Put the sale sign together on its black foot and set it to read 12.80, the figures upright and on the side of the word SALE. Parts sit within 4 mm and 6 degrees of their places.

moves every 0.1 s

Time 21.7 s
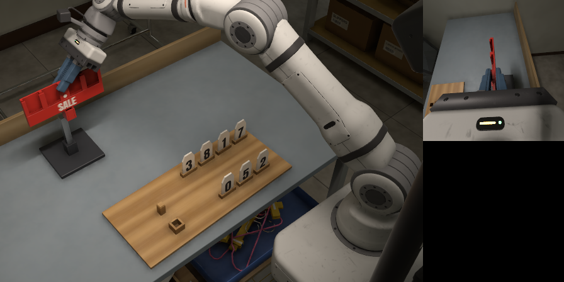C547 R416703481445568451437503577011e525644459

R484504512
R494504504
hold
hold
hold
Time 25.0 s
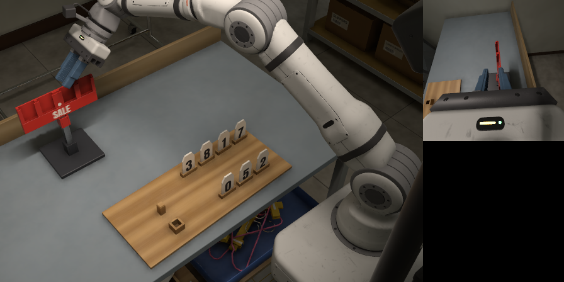C547 R421704485443567452437503578023e529642461

R553516483
R555519482500499499500
R555520481
R555521482
R555521481501499499500
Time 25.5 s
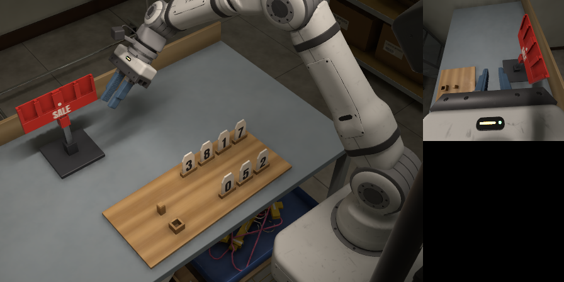C547 R448713476443567452437503578023e544625454

R555521481
R555521482
R555521482500499499500
R554521482
R554521481500499499500
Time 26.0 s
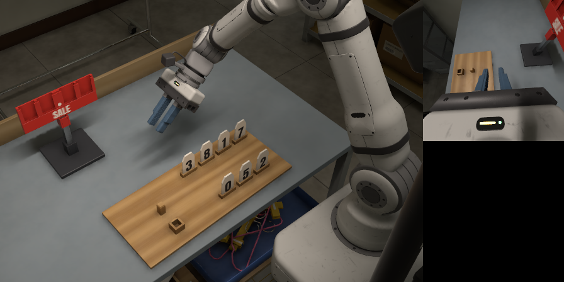C547 R476724467444567452436502577023e556617450

R554521482
R555521483500499499500
R554521482
R554521482500499499500
R552520482501499499500
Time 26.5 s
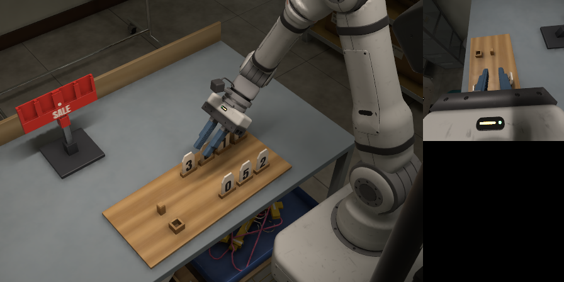C547 R503734457445568451436503577023e566613449

R548519484
R533517488500499499500
R517516492
R505510496
hold
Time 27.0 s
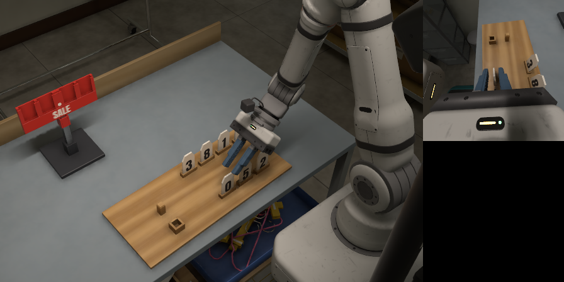C547 R518742451446568451435503576023e568614453

R500500500
hold
hold
hold
R498505498
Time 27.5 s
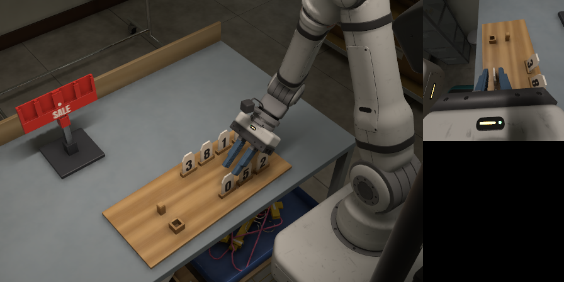C547 R518742451446568451435503576023e568614453

R495512497
R494515496
R495514496
R497509497
hold
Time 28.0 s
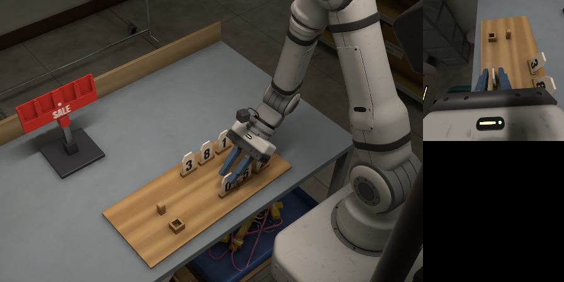C547 R515748450446568451435503576023e563618457

hold
R500499500500500500478
hold
R500500500
hold
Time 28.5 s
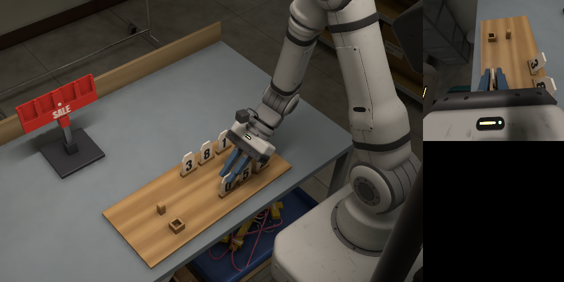C547 R515748450446568451435503576010e562618457

hold
hold
hold
hold
R500491500
R499481500
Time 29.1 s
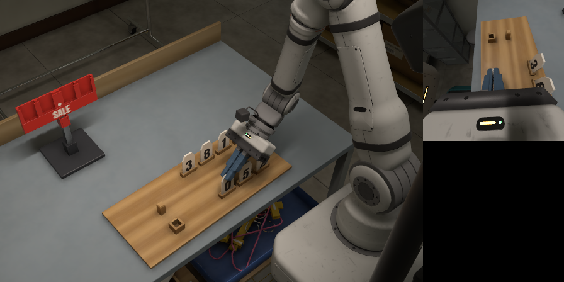C547 R515746450446568451435503576003e563617456

R494467503
R485459507
R472460514
R461468520
R454474524
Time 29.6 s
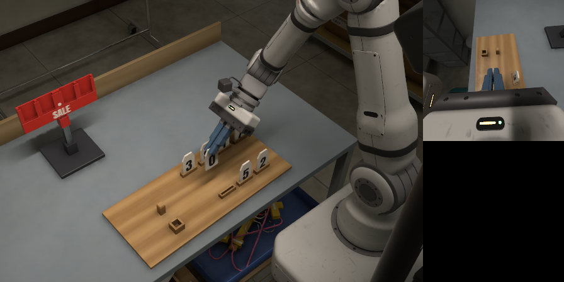C547 R503729456447569451435503576003e569610445

R453476525500501501500
R453476524
R453476524
R453477525500501500500
R453477525
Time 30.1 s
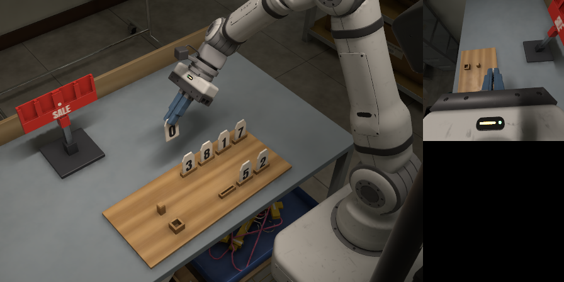C547 R479717469446569452436503577003e562614447

R453476524
R453476524500501501500
R453476525
R453477525
R453477524
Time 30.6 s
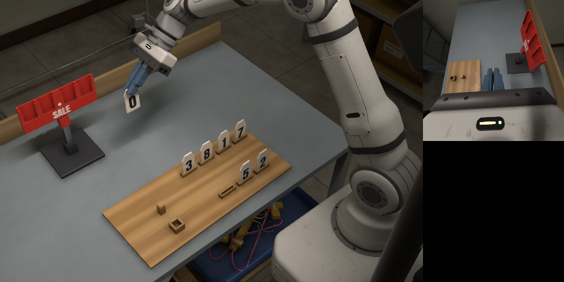C547 R455706482446569452436503577003e551621453

R453476524
R453476524500501501500
R453476524
R456478523
R461481520501501501500
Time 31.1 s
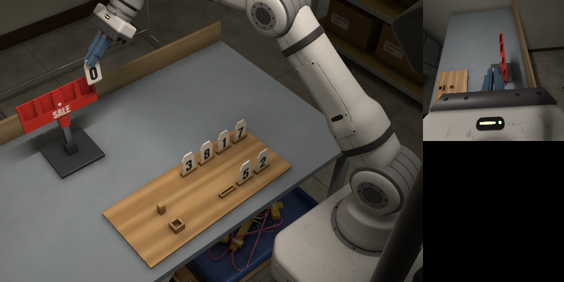C547 R432694494446569453437503577003e537635462

R473491514
R485500507500501501500
R495504503
hold
hold
hold
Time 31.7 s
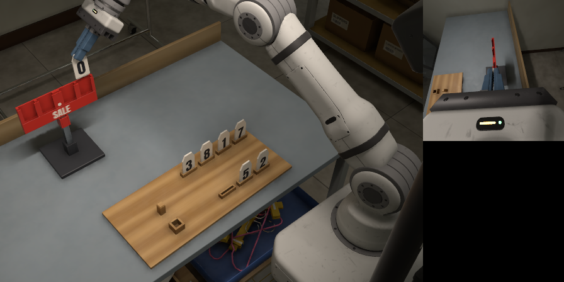C547 R427694497444569453437502578003e531642465

hold
R500501500
R499504501
R499506501
R500506500
R501506500
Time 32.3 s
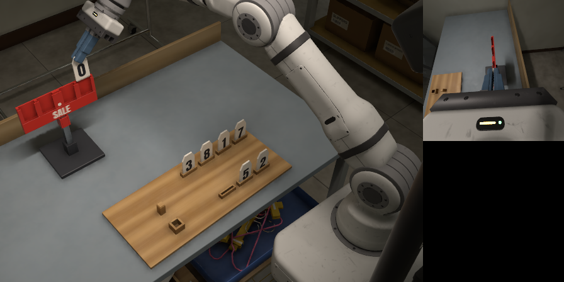C547 R426696497444569453437502578003e531643466

R501505500
R500506500
hold
hold
hold
R500505500
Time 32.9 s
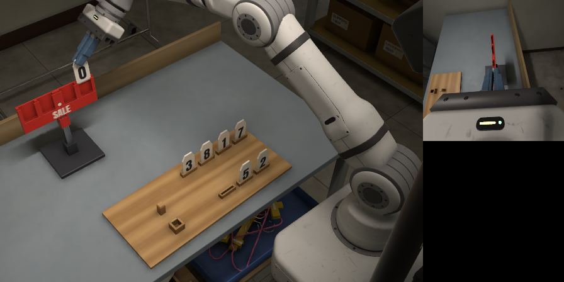C547 R426698497444569453437502578003e531643466

R500511500
R500517500
R500518500
R500517500
R500514500500501500519
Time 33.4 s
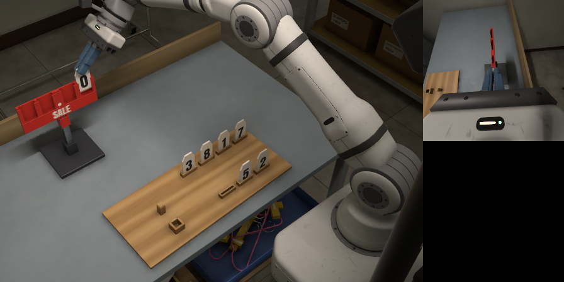C547 R426706497444569453437503578003e530645467

R501508500
hold
hold
hold
hold
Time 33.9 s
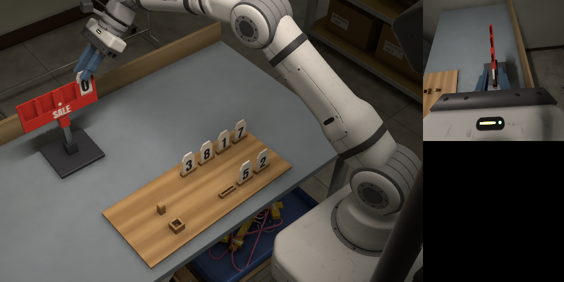C547 R427708497444569454438503578022e530645467

hold
hold
R502491501
R505483503
R512480503
R520487501
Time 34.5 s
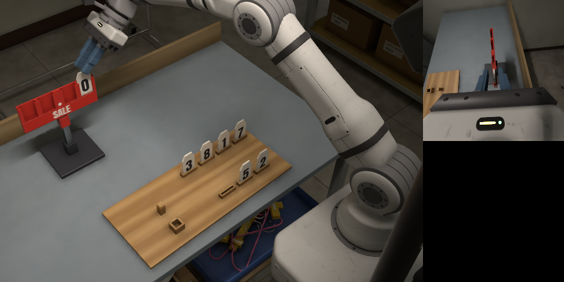C547 R429703498444569454438502579022e532642466

R532502495500499500500
R542516491
R549525488499499500500
R551527487
R552528487499499500500
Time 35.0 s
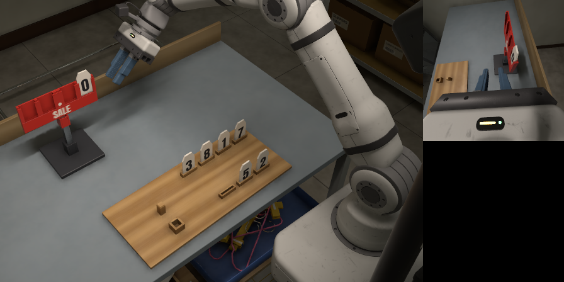C547 R449710493444568453437503578022e544630463

R552527487
R552527487500499500500
R551527487500499500500
R551528487
R551528488499499500500
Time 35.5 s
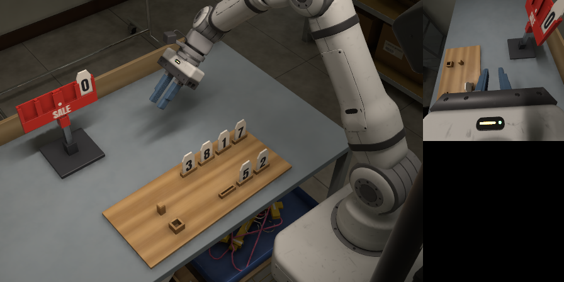C547 R475723487443567452437502577022e554623461

R552528487499498500500
R551527487
R550526488
R545525489
R531522491
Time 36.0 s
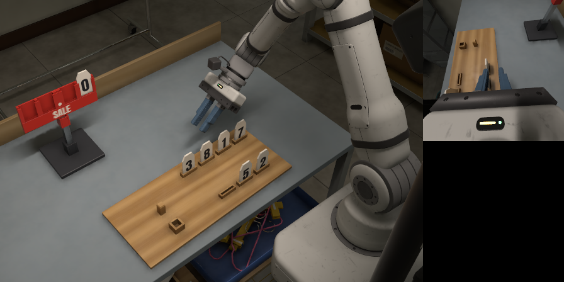C547 R500737480444566450436502576022e562621464

R516517493500499500500
R505510496
hold
R500500500
hold
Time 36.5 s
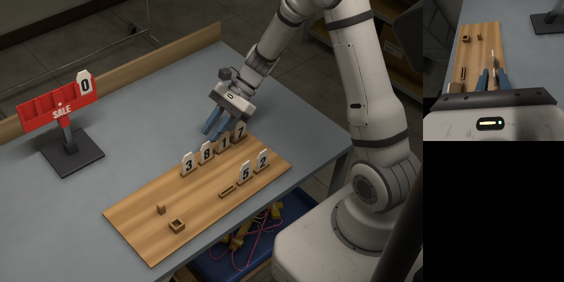C547 R504741478444566450435502576022e563622466

hold
R498506498
R496512496
R494516495
R495515495499500499500
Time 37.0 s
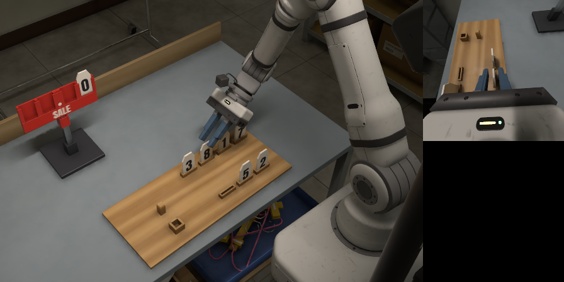C547 R503746477444566450435503576022e560624468

R497510496
hold
hold
R500499500500500501478
hold
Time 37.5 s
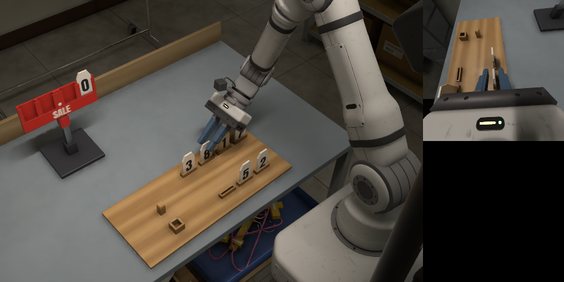C547 R502748476444566449435503576019e558626469

R500500500500500500500
hold
hold
hold
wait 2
R500491500
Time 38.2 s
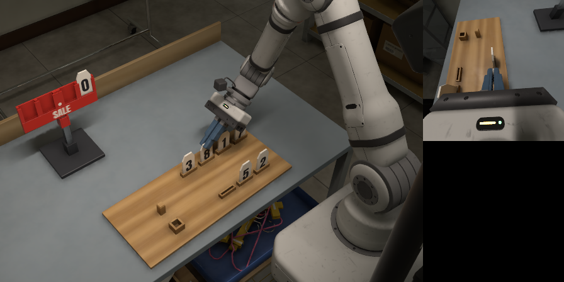C547 R502748476444566449435503576003e558626469

R499482500
R494467501
R486459502
R471459504
R459466505
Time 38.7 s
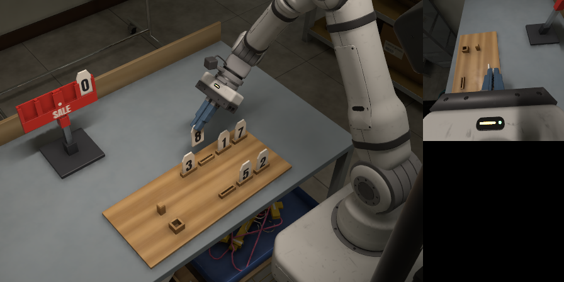C547 R494731477445566449435503576003e562619460

R451471507
R450473508500501501500
R450474507
R450474507499502501500
R449474508
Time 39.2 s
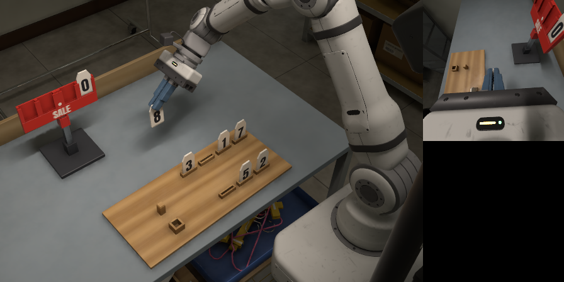C547 R469718481444566450436504577003e554621457

R450473508500501501500
R450474508
R450473508500501501500
R449474508
R450474508500502501500
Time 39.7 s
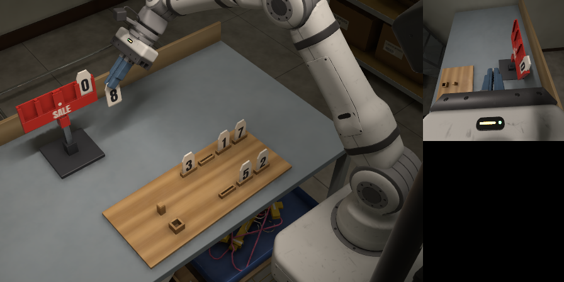C547 R443705486444566450436504577003e543628459

R449474507
R451473508500501502500
R454475507
R460480507500501501500
R472490504
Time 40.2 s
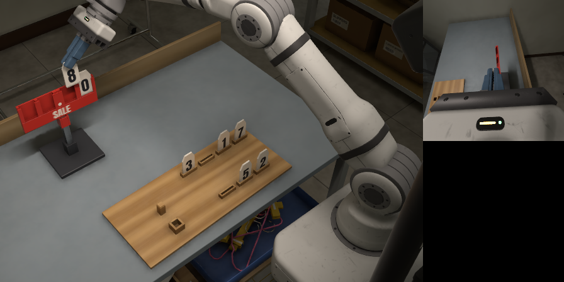C547 R420694489442566451437503578003e530641462

R484500503
R494503501
hold
hold
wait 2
R500501500
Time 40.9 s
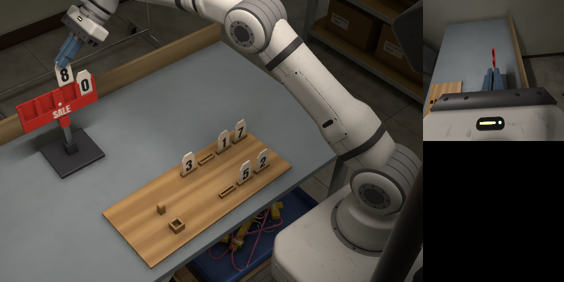C547 R418694490442565452438502578003e527645463

R500502500
R500504500500500501500
R500505499
R500506500
R500505500
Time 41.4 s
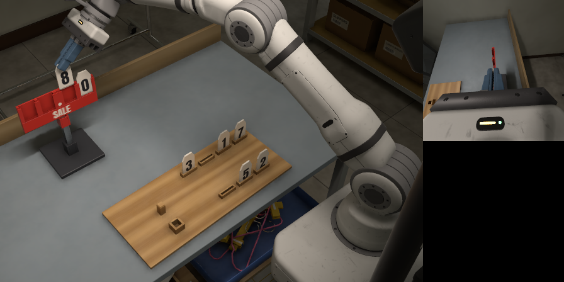C547 R418697490441565452438502578003e527645463

R500506500
R501504500
hold
R500500500
hold
R500500499
R500501499
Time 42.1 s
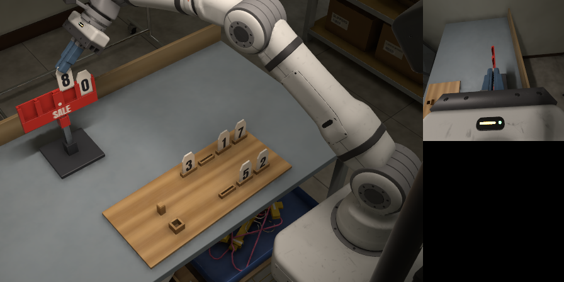C547 R418698490441565452438502578003e527645464

R500505500
R500510500
R500516500
R500519500
R500518500
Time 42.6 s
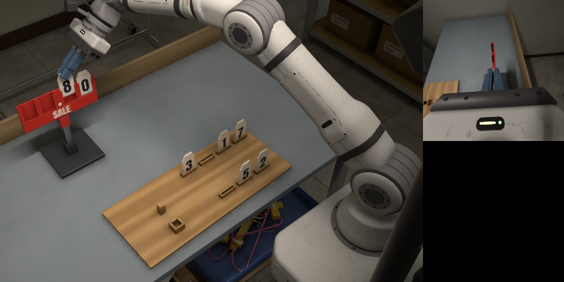C547 R418704490441565452438502578003e526647464

R500514500500500500519
R500507500
hold
hold
hold
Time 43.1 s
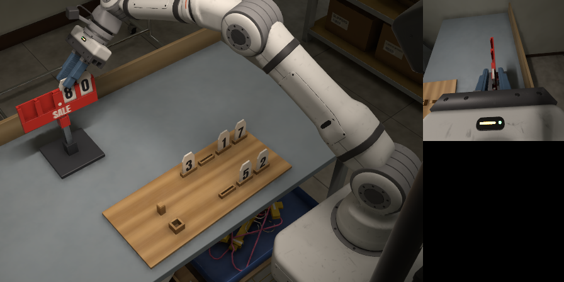C547 R418708490441565451438502578022e526648464

hold
hold
hold
R502492501
R506484503
